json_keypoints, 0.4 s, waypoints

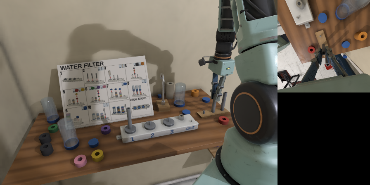R 290 -389 958, 0 0 -100, 85 -53 0, 15. Base. Camera 0 335 1367, 67 -58 -47, -68 -74 -5
{"arm": {"points": [289.8, -388.7, 1078.3, 274.5, -379.5, 958.3, 304.5, -398.1, 958.2]}, "base": [0.0, 0.0, 0.000]}

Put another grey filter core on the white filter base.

{"arm": {"points": [292.5, -383.1, 1109.8, 279.8, -375.5, 989.8, 304.6, -390.9, 989.8]}, "base": [-0.1, -0.1, 0.000]}
